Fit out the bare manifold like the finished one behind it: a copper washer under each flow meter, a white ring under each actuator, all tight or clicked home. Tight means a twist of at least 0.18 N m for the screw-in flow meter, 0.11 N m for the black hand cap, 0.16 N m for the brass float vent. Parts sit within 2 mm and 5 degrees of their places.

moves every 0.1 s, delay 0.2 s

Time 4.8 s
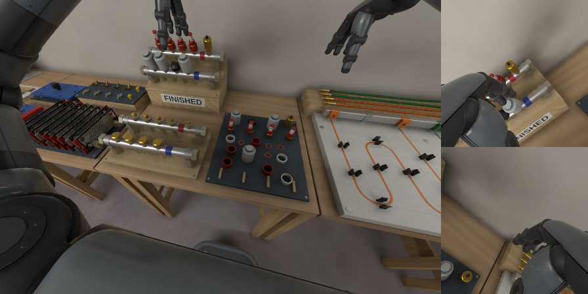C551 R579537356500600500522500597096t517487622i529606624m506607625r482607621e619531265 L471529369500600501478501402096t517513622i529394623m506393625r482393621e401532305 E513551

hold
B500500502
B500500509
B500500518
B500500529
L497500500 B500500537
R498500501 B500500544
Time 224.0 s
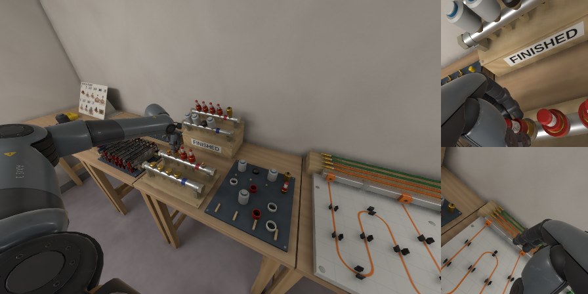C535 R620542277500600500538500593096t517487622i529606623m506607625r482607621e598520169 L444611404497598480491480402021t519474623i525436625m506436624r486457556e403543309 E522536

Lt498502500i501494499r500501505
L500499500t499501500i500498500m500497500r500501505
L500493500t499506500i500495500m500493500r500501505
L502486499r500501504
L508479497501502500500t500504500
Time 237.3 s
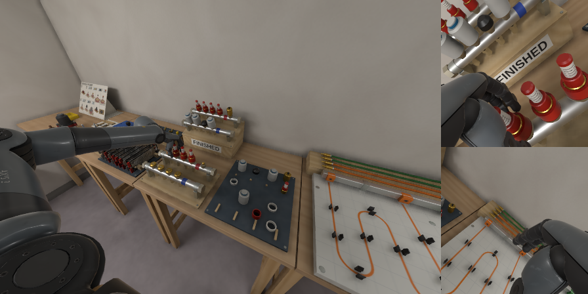C535 R620542277500600500538500593096t517487622i529606623m506607625r482607621e598520169 L443616403500600500455500411041t516482623i526423625m506425624r487459563e398542303 E522536

L504472499t500503501m500500501
L511470497499499500500i500501500
L520472494499497500500
L533477490499497500500t500501500
L543483487499497500500e506495506
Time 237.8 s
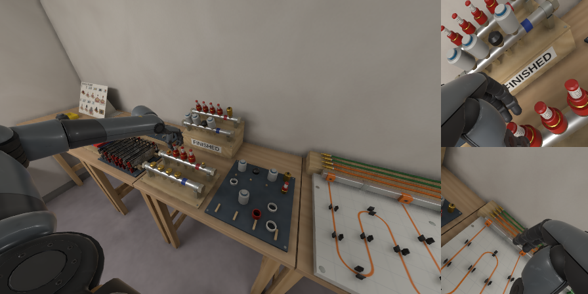C535 R620542277500600500538500593096t517487622i529606623m506607625r482607621e598520169 L446604403500600500456500410032t517477624i526429624m506429625r487460566e397539301 E522536

L549489486499496501500
L550494485499496501500
L550498485499496500500
L550500485499496500500
L550503485499496500500
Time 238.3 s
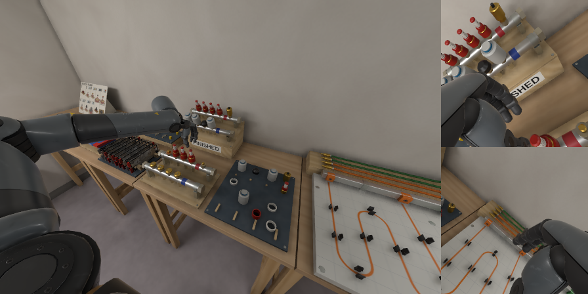C535 R620542277500600500538500593096t517487622i529606623m506607625r482607621e598520169 L469595396499600498462498407033t517478624i526428625m506429625r487460566e401538305 E522536

L551505484499496500500
L550506485499496500500e526506522
L550507485499496500500e529505522
L550508484499496501500e532508522
L550509484499496501500e535509521
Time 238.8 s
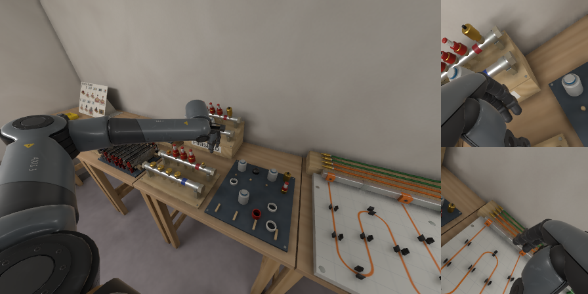C535 R620542277500600500538500593096t517487622i529606623m506607625r482607621e598520169 L497597387499600496470496405033t517478624i526428625m506429625r487460567e412541317 E522536

L550510485499496500500e538509519
L549510485499496500500e539508516
L549511485499496500500
L549510485500496500500
L549512484500496500500
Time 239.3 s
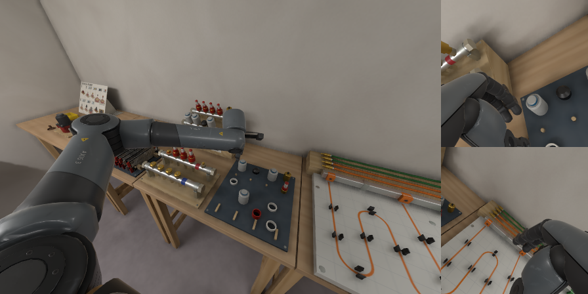C535 R620542277500600500538500593096t517487622i529606623m506607625r482607621e598520169 L524602378499600494478494403033t517478624i526428625m506429625r487460567e432546328 E522536

L548513485499496500500e546508505
L548514485499496500500e549507501
L548514485499496500500e550509498
L546514486500496500500e548510494
Re500500500 L542514487500496500500e544509491
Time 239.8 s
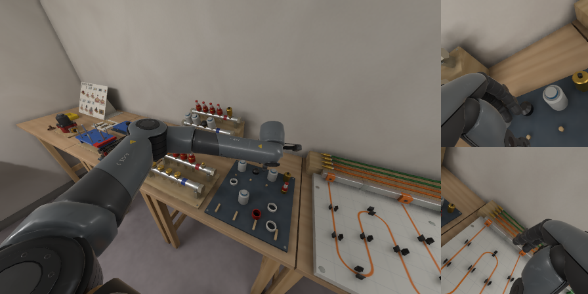C535 R620542277500600500538500593096t517487622i529606623m506607625r482607621e598520169 L551609370499600492486492401033t517478624i526428625m506429625r487460567e458551332 E522536

L536513488499497499500e539509490
L528510491500497499500
L520510493500497499500
L512508496
L505505499
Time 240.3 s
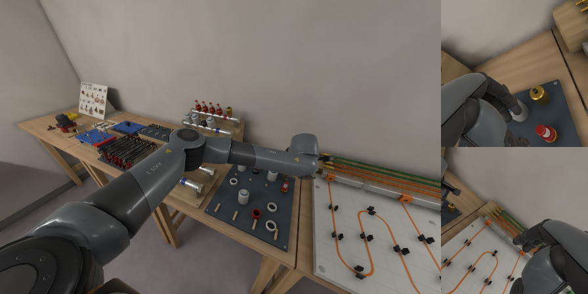C535 R620542277500600500538500593096t517487622i529606623m506607625r482607621e598520169 L573616363499600490493490401033t517478624i526428625m506429625r487460567e481556327 E522536

L501501500500500500500
hold
L500499500
L500501500
L500505500
L499510499
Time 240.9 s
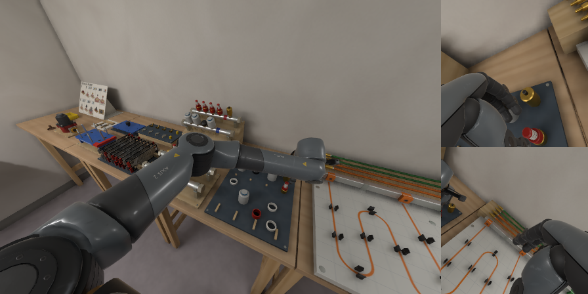C535 R620542277500600500538500593096t517487622i529606623m506607625r482607621e598520169 L576618362500600490494490401033t517478624i526428625m506429625r487460567e485557325 E522536

L499516499
L499521499
L500523500
L500521500
L499518500
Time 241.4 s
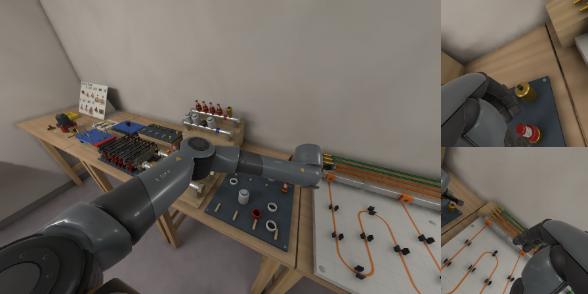C535 R620542277500600500538500593096t517487622i529606623m506607625r482607621e598520169 L576625362499599490494490401033t517478624i526428625m506429625r487460567e485561324 E522536

L500512500e502503498
L500506500
hold
hold
hold
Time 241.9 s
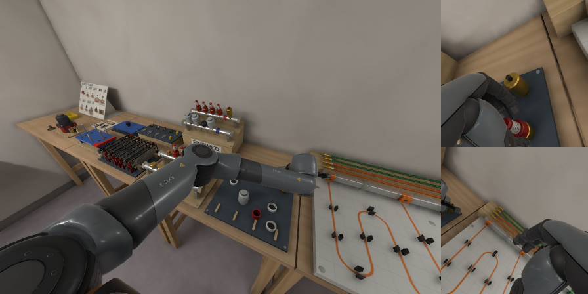C535 R620542277500600500538500593096t517487622i529606623m506607625r482607621e598520169 L576633362500600490494490401033t517478624i526428625m506429625r487460567e487565323 E522536

Lt500494500i500504500m500506500
hold
Li500505500m500506500
Lt500496500i500505500m500506500
Lt500495500i500504500m500506500
Li500505500m500506500
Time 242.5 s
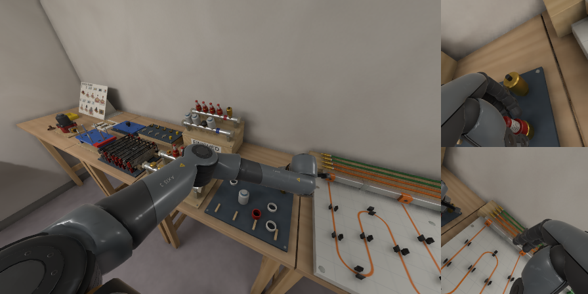C535 R620542277500600500538500593096t517487622i529606623m506607625r482607621e598520169 L576634362500600490494490401023t517473624i525432625m506434625r487460567e486565323 E522536

Lt500500499i500505500m500500499
Lt500497499i500501500m500502499
Lt501489498i500502499m500505498r500500499
Lt501484496i500504498m500508497r500500497
L500499500t501484496i500505498m500508497
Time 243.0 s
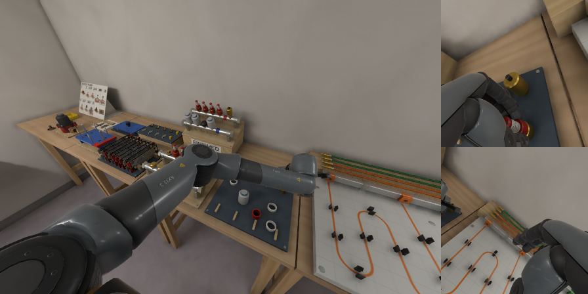C535 R620542277500600500538500593096t517487622i529606623m506607625r482607621e598520169 L576633362500600490494490401018t517473624i525438625m506438625r487460567e486565323 E522536

L500494500i500506498m500509497r500500497
L499488500t501486496r500500497
L492484502r500500497
L483482505500499500500m500509496r500500497
L472481510500497500500
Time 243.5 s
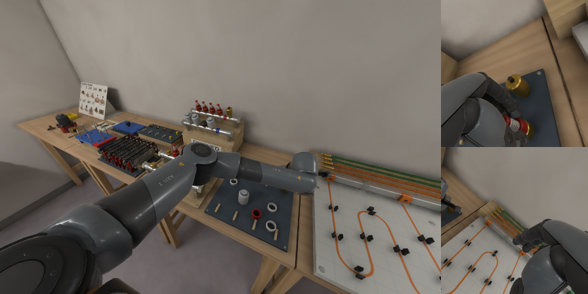C535 R620542277500600500538500593096t517487622i529606623m506607625r482607621e598520169 L576631362500600490494490401016t517470624i525437624m506438626r487460562e486564324 E522536

L463480513500496500500t502485495i499507498r500499497e465487513
L457480514500495500500t502483495i499508498m500510496e461486512
L455480515499494500500t502481494m500511495e462486510
L454481515499493501500i499509497r500499499e461488506
L454481515500493501500e463488504
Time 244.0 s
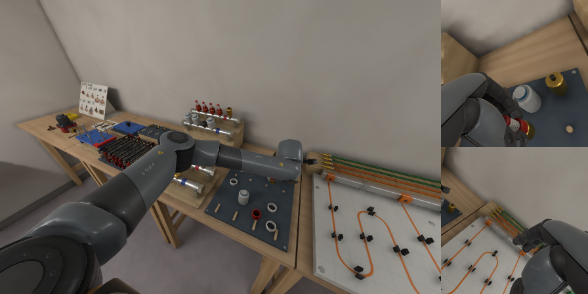C535 R620543277500600500538500593096t517487622i529606623m506607625r482607621e598520169 L560621368501600491500491400015t517469624i525437624m506438625r487459558e469558330 E522536

L453481515500493500500r500499499e460488502
L452482515499493500500e463489498
L452483515499493501500e464489496
L453482516500493501500e464489494
L453483516500493501500e465490492
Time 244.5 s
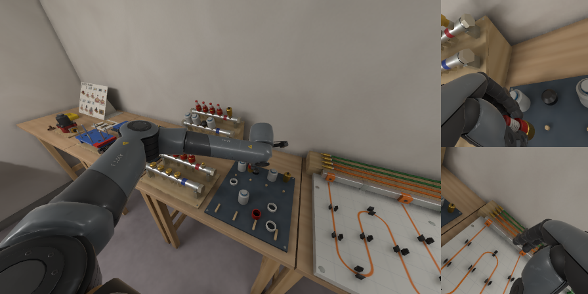C535 R620543277500600500538500593096t517487622i529606623m506607625r482607621e598520169 L534611376502600490513490401015t517469624i525437624m506438625r487458557e448552331 E522536

L453483516500493500500e469488491
L452485516499493500500
L452485516499493500500
L451485516500493501500
L452486515500494501500
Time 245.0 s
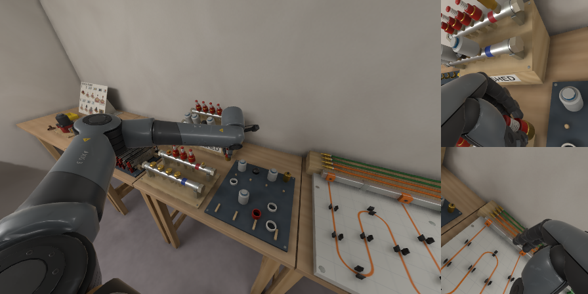C535 R620542277500600500538500593096t517487622i529606623m506607625r482607621e598520169 L508601385503600491526490404015t517469624i525437624m506438625r487458557e429545327 E522536

L453487515500493500500
L452487516500493500500e478490485
L451488516500493501500e482489486
L451489516500493501500
L451491516500493500500
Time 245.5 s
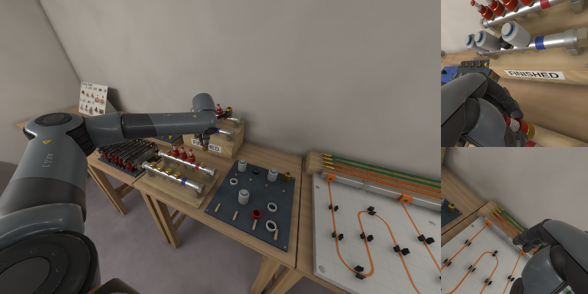C535 R620542277500600500538500593096t517487622i529606623m506607625r482607621e598520169 L481594393504599491538490408015t517469624i525437624m506438625r487458557e415541319 E522536

L451492516500493500500t500487496i500505498m500508496r500499500
L451495516500493500500t500486496i500506498m500509496
L450498516500493500500t501484495i500507498m500510496
L451503516501493501500t502482495i499508498
L455509515501494501500t502481494m500511495
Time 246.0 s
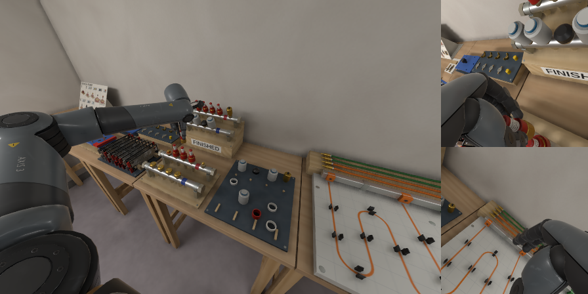C535 R620542277500600500538500593096t517487622i529606623m506607625r482607621e598520169 L454589402505599491550490414015t517470624i525437624m506438625r486457557e407539312 E522536

L466517511500495500500t501483495
L478522507500496500500t501485496i500507498m500510496e499503500
L489526503t501487496i500506498m500509496e500503501
L497527501t501486496
L500524499t501487496
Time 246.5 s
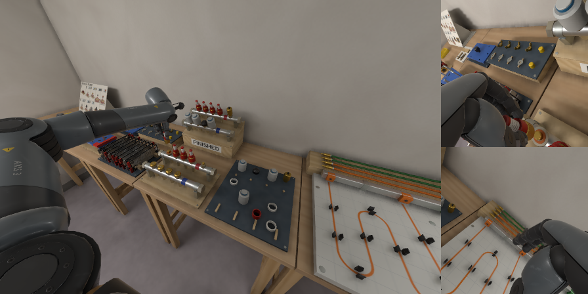C535 R620542277500600500538500593096t517487622i529606623m506607625r482607621e598520169 L433596409506599492559490420015t517469624i525437624m506438625r486457557e405541310 E522536

L500516500
L500508500
hold
hold
hold
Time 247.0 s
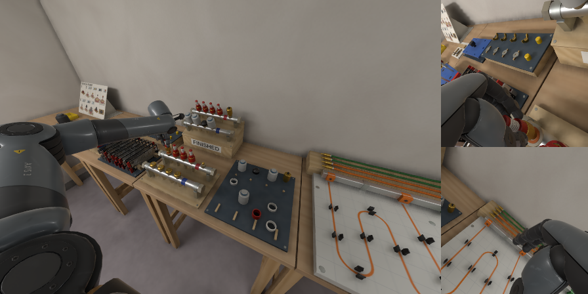C535 R620542277500600500538500593096t517487622i529606623m506607625r482607621e598520169 L432607410506599492560490420016t516470624i525437624m506438625r486457557e405543311 E522536

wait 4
L500501498501500501500
L501503497502500502500
L501505498502500502500
L501506500
L501507500
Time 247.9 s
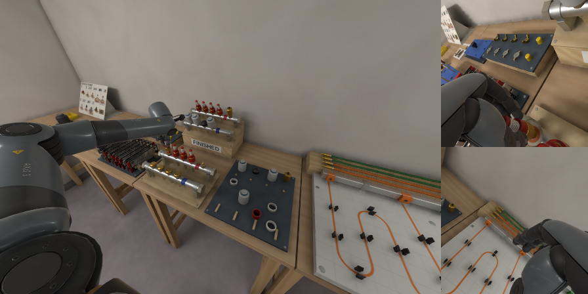C535 R620542277500600500538500593096t517487622i529606623m506607625r482607621e598520169 L432607409504600493560492420016t516470624i525437624m506438625r486457557e404543310 E522536

L500506500
hold
Lt502484496
Lt502482495i499507498m500510496
Lt502480494i499508498
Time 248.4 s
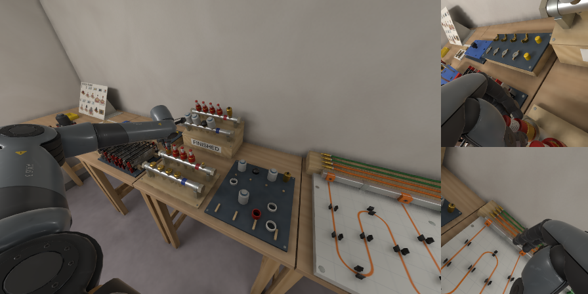C535 R620542277500600500538500593096t517487622i529606623m506607625r482607621e598520169 L432610409503600495560494420015t517470624i525438624m506439625r486457557e404544311 E522536

L499502500500502500500t502481494
L499502500500512500500m500511496
L499502500499525500500
L499502500499537500500
L499502500500545500500
L499502499500546499500
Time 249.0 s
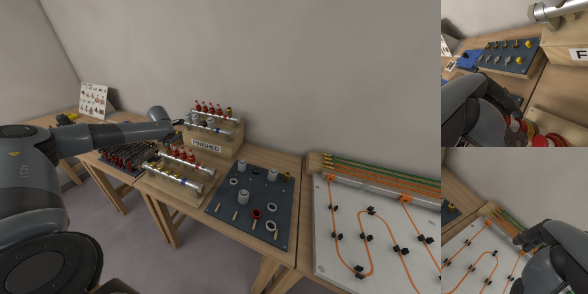C535 R620542277500600500538500593096t517487622i529606623m506607625r482607621e598520169 L432609409502600494544494410015t517470624i525438624m506439625r486457557e402543309 E522536

L500502499500544499500
L500502499500541500500
L500502499500540500500
L500501500499541500500
L499502501499545500500
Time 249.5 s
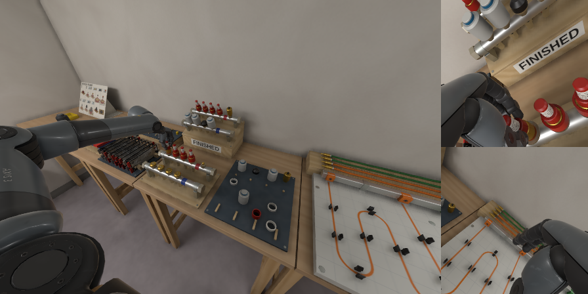C535 R620542277500600500538500593096t517487622i529606623m506607625r482607621e598520169 L432610409497600494464494407015t518470624i525437625m506439625r486457557e399542305 E522536

L499502501500545499500
R500500501 L499502501500537499500
L499502501499525500500
L499502501499513500500
Lt499481494
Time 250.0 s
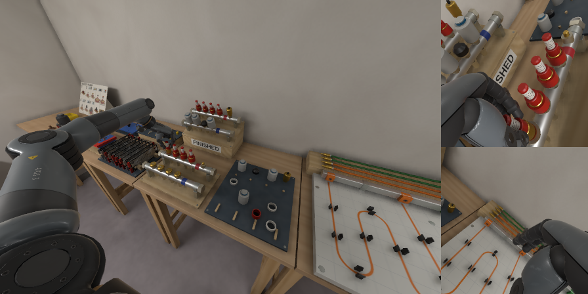C535 R620542277500600500538500593096t517487622i529606623m506607625r482607621e598520169 L432610409494600499409494459015t518470624i525437625m506439625r486457557e409550316 E522536

hold
hold
L501502502497499508500t499487496i500506498m500507497
L503501502495495513500t500496499i500502499m500502499
L502501502496484510500t500501500i500499500m500499500
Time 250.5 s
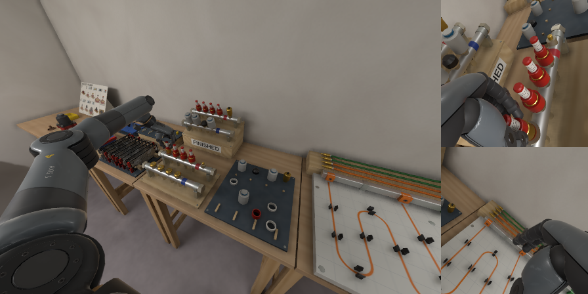C535 R620542277500600500538500593096t517487622i529606623m506607625r482607621e598520169 L432610409494600499405494469015t518470624i525437625m506439625r486457557e413552319 E522536

L500500502498472504500i500498500
L499500501499461501500t501500500i500497501m500497501
L498499500500454500500t501500499i500497500m500497500e479486482
L499499500500450500500t500503499i501494500m500493499r500501502
L499499500500449500500r500502506
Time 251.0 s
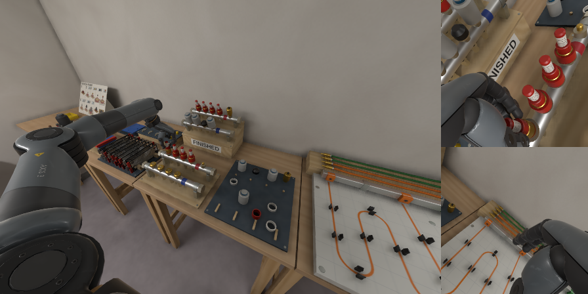C535 R620542277500600500538500593096t517487622i529606623m506607625r482607621e598520169 L432610409485598487426480436020t517473624i525436624m506438625r486457557e409548315 E522536

L499500501501449500500t499502500m500496500r500503507
L498501502501449500500i500501500r500502506
L497501501500448500500r500501504e506496505
L498500499500447500500r500500503
L499499499500447500500
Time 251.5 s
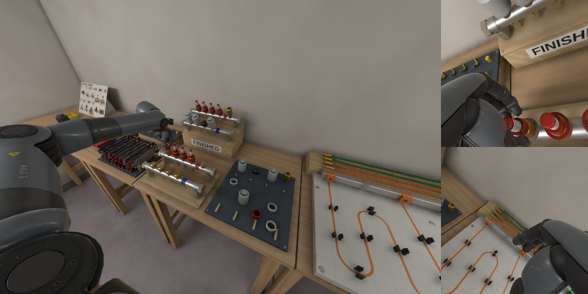C535 R620542277500600500538500593096t517487622i529606623m506607625r482607621e598520169 L432610409502598480510480403029t517476623i526430624m506431625r487460564e403544310 E522536

L500500499500447500500
L500500499500446501500
L499500499500446501500
L500500498500446500500e530507520
L501500497499446500500
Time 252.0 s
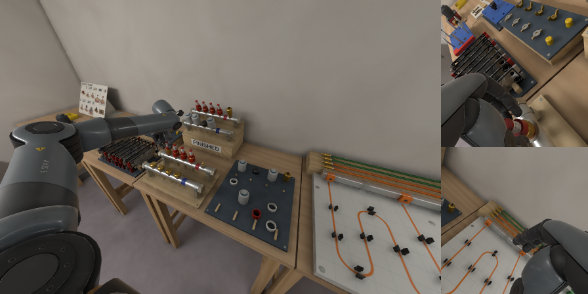C535 R620542277500600500538500593096t517487622i529606623m506607625r482607621e598520169 L431610409518598492588480456028t517476623i525432624m506431625r487460566e411546317 E522536

L502499497499446500500
L502500497499447500500
L502501498499456500500
L502501498500468500500
L501500498500482500500
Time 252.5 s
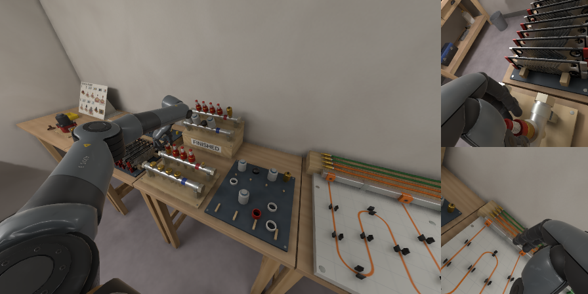C535 R620542277500600500538500593096t517487622i529606623m506607625r482607621e598520169 L431609409517598511583480552028t517476623i525432624m506431625r487460567e430551327 E522536

L500499499500494500500
L500500500500499500500
hold
L500500500
hold
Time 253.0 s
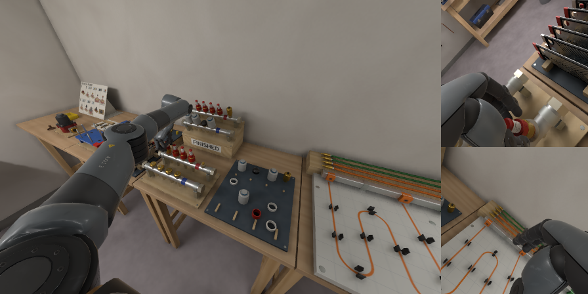C535 R620542277500600500538500593096t517487622i529606623m506607625r482607621e598520169 L432609409513598516562480576028t517476623i525432624m506431625r487460567e441554330 E522536

hold
hold
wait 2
L500501500
hold
hold
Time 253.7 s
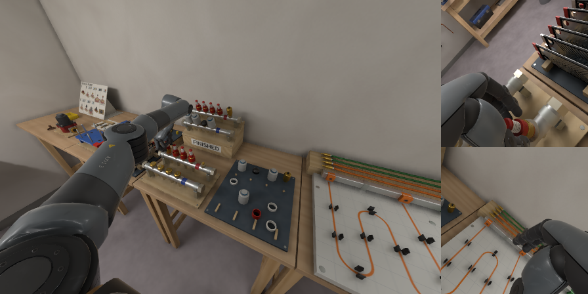C535 R620542277500600500538500593096t517487622i529606623m506607625r482607621e598520169 L432609409513598515563480575028t517476623i525432624m506431625r487460567e441554330 E522536

Lt500499500m500502500
L501500501t500495500i500504500m500506500
hold
L500500500t500496500i500504500m500506500
Lt500499500m500506500
L499500500500502500500t500498500i500501500m500502499
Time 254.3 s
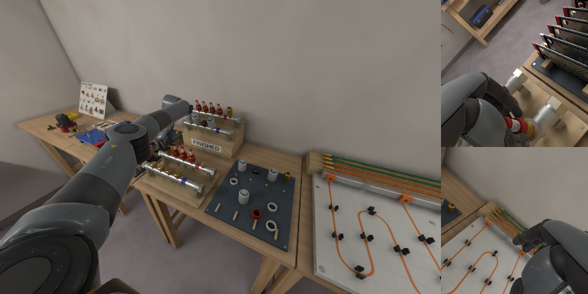C535 R620542277500600500538500593096t517487622i529606623m506607625r482607621e598520169 L432610409513598515563480575021t517472623i525434625m506435625r487460567e442554331 E522536

L499500501500514500500t501490498i500504499m500504498r500500498
Re500499500 L499500502500527500500t501486496i500505498m500505496r500500497e466489491
L498500502500540500500i500506498m500507497
L497500502500549499500t501487496i499507498m500509496r500500497
L498500502500553499500t502485495i499508498m500510496r500500497
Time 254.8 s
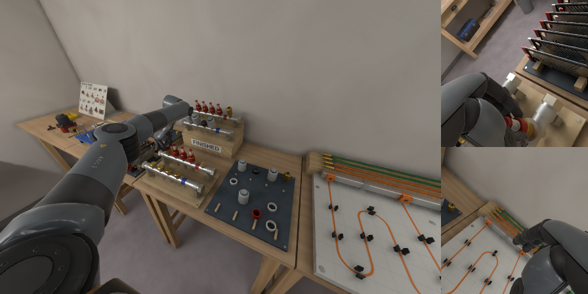C535 R620542277500600500538500593096t517487622i529606623m506607625r482607621e598520169 L432610409515598512577480560018t517470623i525435624m506436625r487460565e434552329 E522536

L498499503501553499500t502484495
L499499503501554499500r500500497e468487480
L500500503500554500500t502483495
L500500503500554500500
L500500502500554499500r500499498
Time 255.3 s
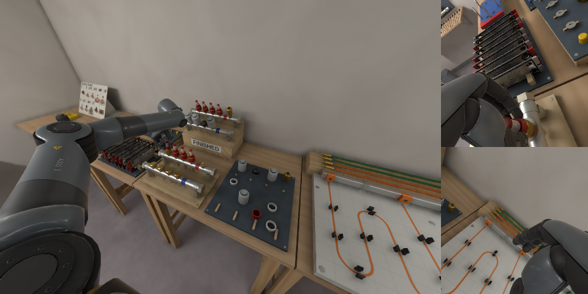C535 R620542277500600500538500593096t517487622i529606623m506607625r482607621e598520169 L432610409519598494593480470017t517471623i525437624m506437625r487460561e414546319 E522536

L501500502500554499500
L501500502500553499500
L502499501500552499500r500499499
L502499500500551499500e499498499
L503500500500551499500
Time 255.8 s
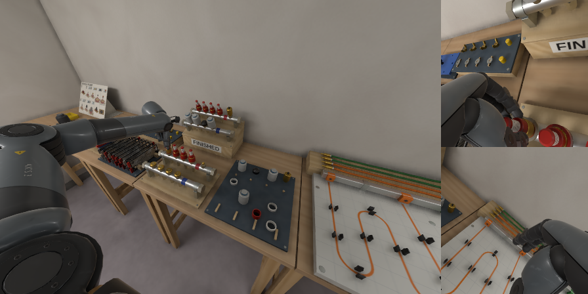C535 R620542277500600500538500593096t517487622i529606623m506607625r482607621e598520169 L432610409504598480522480405017t517471623i525437624m506437625r487459558e404544311 E522536

L503499500500550499500
L502499499500550499500
L502500499500551500500
L502500500500544500500
L501500500499533500500
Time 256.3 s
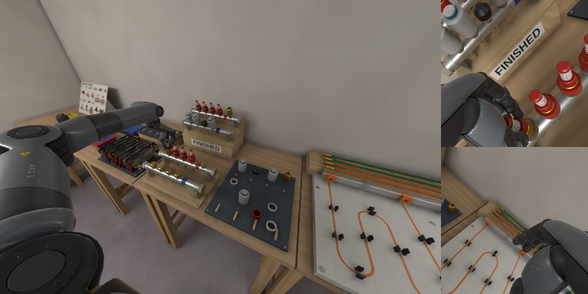C535 R620542277500600500538500593096t517487622i529606623m506607625r482607621e598520169 L432610409487598485435480427017t518471623i525437624m506437625r487458557e407547313 E522536

L501500500499520500500
L501500500500508501500
L501500500500502501500t500483495r500499499
hold
Lt500484495i500506498
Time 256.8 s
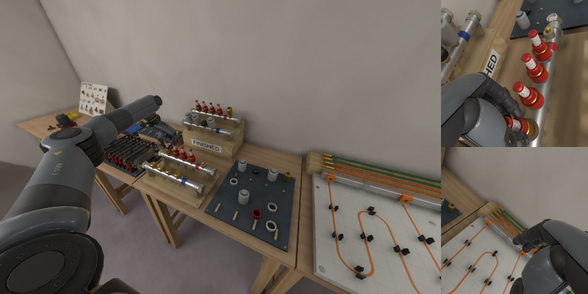C535 R620542277500600500538500593096t517487622i529606623m506607625r482607621e598520169 L432610409482598494407481470017t518471623i525437624m506438625r487458557e416551321 E522536

L501500501500499501500t500492498i500503499m500504498
L501500501500498501500t501500500i500499500m500499500r500501501
L500500501500490501500t500501500
L500500501500477501500t500501500i500498500m500497500e483490488
L500499501500465501500t500501500i500498500m500497500
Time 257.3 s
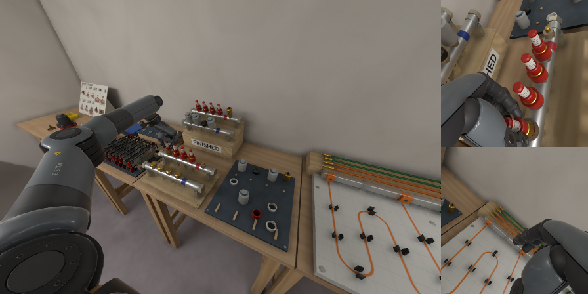C535 R620542277500600500538500593096t517487622i529606623m506607625r482607621e598520169 L433610410481598494407480469019t518472624i525436624m506438624r486457556e416551321 E522536

L499499500500455500500t501501500i500497500m500497500
L499500499500450500500m500498500
L499500500500449500500
L498500501501449500500t500500499m500498500r500501503
L497500502501450500500t499500500i500499500m500498500r500501505e498493497
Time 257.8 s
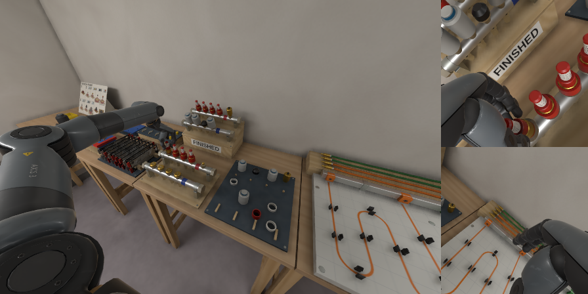C535 R620542277500600500538500593096t517487622i529606623m506607625r482607621e598520169 L432610409489598482449479417025t518475624i525433624m506434624r487458557e406546312 E522536

L497500501500448500500r500501505
L498500500500448500500r500501506
L499501499500447500500
L499500499500446500500r500500503
L499499499500446501500e521505517
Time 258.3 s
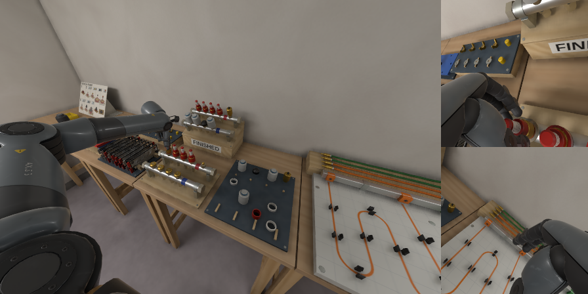C535 R620542277500600500538500593096t517487622i529606623m506607625r482607621e598520169 L432610410508598481540479411027t517475624i525432624m506432624r487460563e405543312 E522536

L500499498500447501500r500500501
L500500498500447500500
L500501498499446500500e533508519
L501501497499446500500
L502500498500447500500
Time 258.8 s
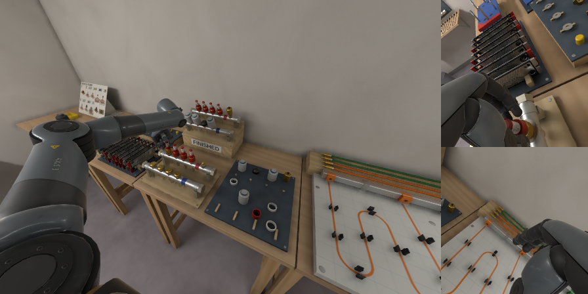C535 R620542277500600500538500593096t517487622i529606623m506607625r482607621e598520169 L431610410520598498597480487027t517475624i525432624m506431624r487460566e416547320 E522536

L502501498499451500500
L502501498499463500500
L502501498500477500500
L501500499500489500500
hold
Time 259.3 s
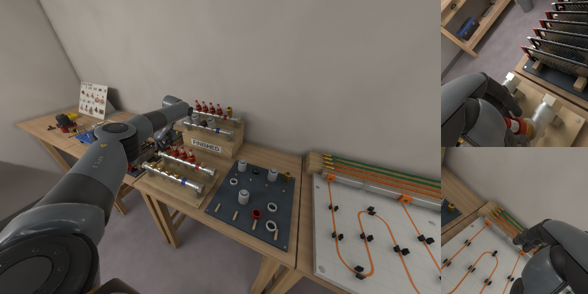C535 R620542277500600500538500593096t517487622i529606623m506607625r482607621e598520169 L432610409515598514569480569027t517475624i525432624m506431624r487460567e438553329 E522536

hold
hold
L499500500500501501500t500495500i500503500m500504500
Lt500494500m500505500
Li500504500m500505500
